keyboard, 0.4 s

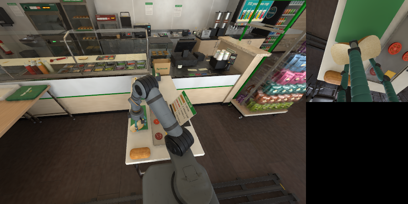R -117 766 483, 1 100 0, 27 0 96, 81. Camera 843, 0 71 71, 100 0 0

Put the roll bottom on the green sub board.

> a3 f1 w47 q16 x1
